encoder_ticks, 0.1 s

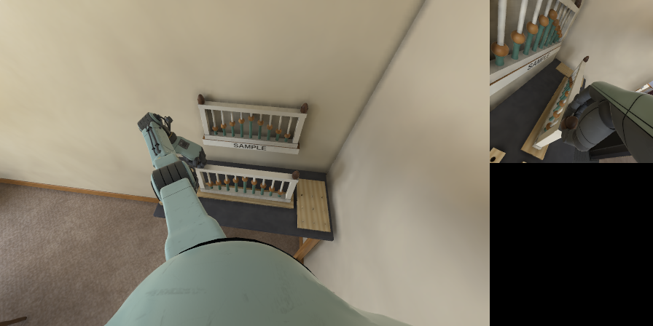R joints -21 55 32 -29 -111 127, 703 122 1059, 1 0 -100, -36 -93 0, 23, tips 19 34 148, 31 76 150, 8 77 150, -13 51 67. Torso joints 830. Base. Head -9 53. Camera 102 -12 1803, 60 -10 -79, -16 -99 0
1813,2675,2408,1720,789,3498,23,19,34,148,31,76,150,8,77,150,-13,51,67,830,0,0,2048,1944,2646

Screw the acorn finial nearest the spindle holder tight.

1809,2647,2467,1698,784,3433,23,18,34,148,31,77,150,8,78,150,-13,51,68,830,0,0,2048,1945,2647
